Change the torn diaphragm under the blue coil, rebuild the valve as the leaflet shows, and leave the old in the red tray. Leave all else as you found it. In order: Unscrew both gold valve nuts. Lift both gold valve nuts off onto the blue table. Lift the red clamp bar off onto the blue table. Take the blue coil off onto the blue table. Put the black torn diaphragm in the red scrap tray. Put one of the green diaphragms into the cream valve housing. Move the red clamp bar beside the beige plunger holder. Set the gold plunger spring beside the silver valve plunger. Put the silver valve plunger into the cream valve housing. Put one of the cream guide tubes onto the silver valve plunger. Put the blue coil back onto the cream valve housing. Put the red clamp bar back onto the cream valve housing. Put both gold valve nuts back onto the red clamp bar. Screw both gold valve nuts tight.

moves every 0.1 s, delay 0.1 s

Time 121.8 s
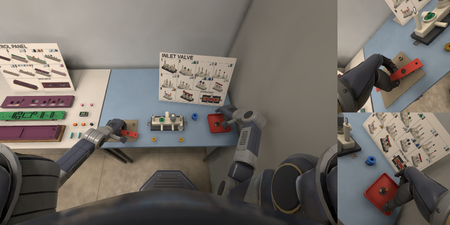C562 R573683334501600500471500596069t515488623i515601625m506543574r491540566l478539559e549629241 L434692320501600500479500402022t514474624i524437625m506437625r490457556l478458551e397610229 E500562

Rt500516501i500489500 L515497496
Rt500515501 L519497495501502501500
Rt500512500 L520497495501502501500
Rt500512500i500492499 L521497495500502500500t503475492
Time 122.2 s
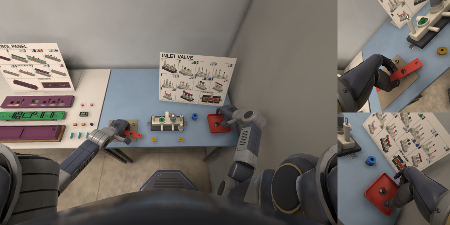C562 R573683334501600500471500596046t515506624i515590625m506543574r491540566l478539559e549629241 L442691319500600500476500403022t514474624i524437625m506437625r490457556l478458551e402613227 E500562

Rt500513500i500488500 L520498495500502500500
Rt500512500i500487500 L519498495500502500500
Rt500510500i500488500 L516498496
Rt500509500i500488500 L509498497500501500500
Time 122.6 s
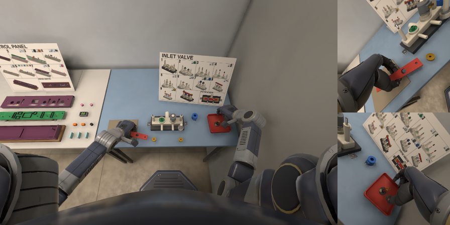C562 R573683334501600500471500596026t515518625i515576625m506543574r491540566l478539559e549629241 L449691317500600500474500403022t515474624i524437625m506437625r490457556l478458551e406616226 E500562

Rt500508500i500488500
Rt500509500i500493500 L501499499
Rt500503500i500495500
Rt500504500i500497500
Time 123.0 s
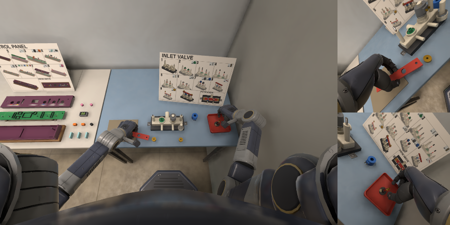C562 R573683334501600500471500596012t515528625i516566625m506543574r491540566l478539559e549629241 L450690317500600500474500404022t515474624i524437625m506437625r490457556l478458551e406616226 E500562

Rt500502499i500497499l501500500
Rt500505499i500495499m500500498r500501498l501500498
R500501499t500502500i500498500m499500500r499500500l501500500
R500509499t500503500i500497500m500500498r500500499l500500499
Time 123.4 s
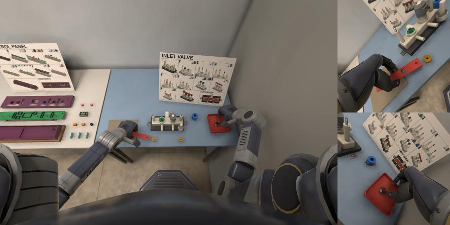C562 R573683334501600500471500596006t515531624i516561625m506543573r490541565l479539558e549629241 L450690317500600500474500404022t515474624i524437625m506437625r490457556l478458551e406616226 E500562

R499517498500500501500t500498500i500502500m500500502r500500502l500500501
R499521498t500499500r500500501l500500501
R500519499m500500502
R500511499
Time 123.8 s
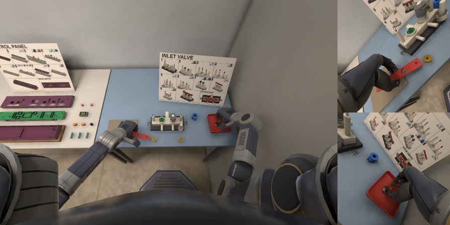C562 R572691334500600500471500596008t515530624i516563625m506543575r490540566l479539559e549629242 L450690317500600500474500404022t515474624i524437625m506437625r490457556l478458551e406616226 E500562

hold
hold
hold
R500500499
R501501499t500504500i500498500
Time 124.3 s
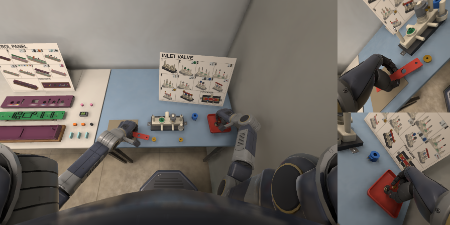C562 R572692334500600500471500596008t515530624i516563625m506543575r490540566l479539560e549629242 L450690317500600500474500404022t515474624i524437625m506437625r490457556l478458551e406616226 E500562

R501501499t500505500
Ri500497500
R500500499t500504500
Rt500504500i500497500 Lt501475492m499512495
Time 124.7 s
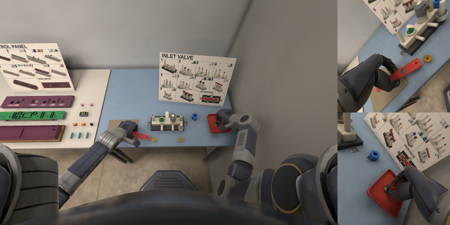C562 R572693334500600500471500596001t515536624i516560625m506543575r490540566l479539560e549629242 L450690317500600500474500404022t515474624i524437625m506437625r490457556l478458551e406616226 E500562

hold
Rt500504500i500497500
Rt500501500i500501500
Rt500504499i500496499m500500498r500500499l500500499
Rt500506498i501494498m500500497r500500497l500500497
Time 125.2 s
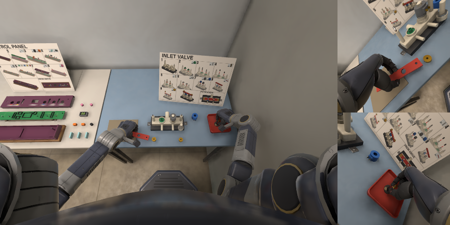C562 R572693334500600500471500596000t515537625i516559625m506543575r490540566l479539560e549629242 L450690317500600500474500404022t514474624i524437625m505437625r490457556l478458551e406616226 E500562

Rt500507498i501493498l501500497
Rm500500497r500500497
Rm500500497r500500497l501501498
Rt501506498m500500497l500500498
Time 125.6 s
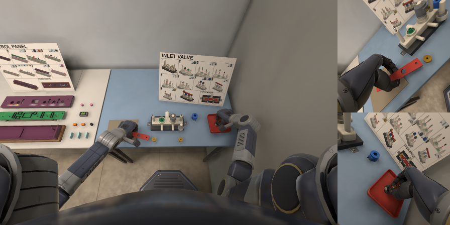C562 R572693334500600500471500596000t515538624i516558625m506544571r490540563l479539557e549629242 L450690317500600500474500404022t514474624i524437625m505437625r490457556l478458551e406616226 E500562

R500499499m500500497r500500497l500500498
R500493499m500500497r500500497l500500498
R500487499
R500482499m500500497r500501498l500501498
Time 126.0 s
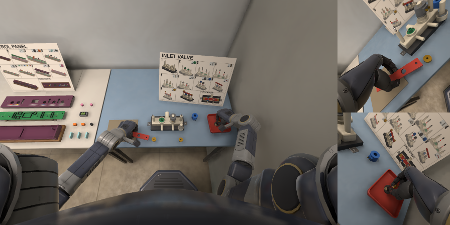C562 R572691334500600500471500596000t515539624i516558625m507544567r490540559l479540554e549629241 L450690317500600500474500404022t514474624i524437625m505437625r490457556l478458551e406616226 E500562

R500477499
R500465500
R498455500m500501499r499502499l500501499
R489452499
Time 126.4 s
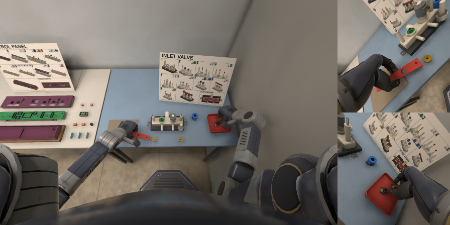C562 R572678334500600500471500596000t515539624i516558625m507544565r490541558l478540552e549629241 L450690317500600500474500404022t514474624i524437625m505437625r490457556l478458551e406616226 E500562

R477457499
R464471500
R453484500
R448493500
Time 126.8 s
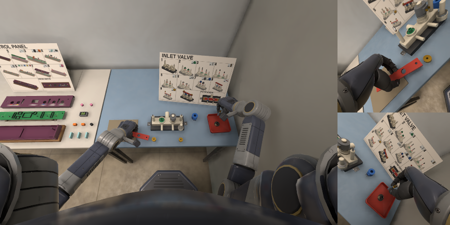C562 R560663334500600500471500596000t515539624i516558625m507545565r490542557l478541552e549629238 L450690317500600500474500404022t514474624i524437625m505437625r490457556l478458551e406616226 E500562

R447498500
R447500499
R448500499
R448500500
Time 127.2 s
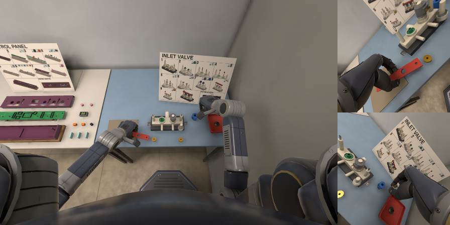C562 R537662335500600500471500596000t515539624i516558625m507545565r490542557l478541552e550629236 L450690317500600500474500404022t514474624i524437625m505437625r490457556l478458551e406616226 E500562

R447499500
R447499500
R448500500
R448501499
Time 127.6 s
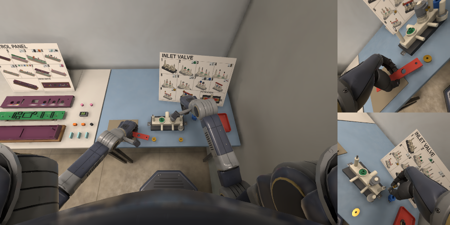C562 R510662336500600500471500596000t515539624i516558625m507545565r490542557l478541552e552629243 L450690317500600500474500404022t514474624i524437625m505437625r490457556l478458551e406616226 E500562

R449504499
R456517499
R466529499
R481530499
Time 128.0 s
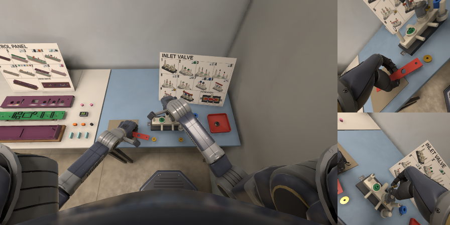C562 R492667336500600500471500596000t515539624i516558625m507545565r490542557l478541552e550629252 L450690317500600500474500404022t514474624i524437625m505437625r490457556l478458551e406616226 E500562

R494525499
R500515499
hold
hold
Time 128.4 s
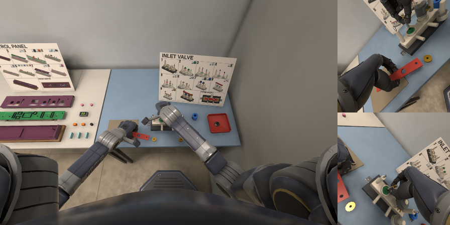C562 R489676336500600500471500596000t515539624i516558625m507545565r490542557l478541552e549628252 L450690317500600500474500404022t514474624i524437625m505437625r490457556l478458551e406616226 E500562

Rt502506498
hold
R502500498501500500500
R503501498502500501500
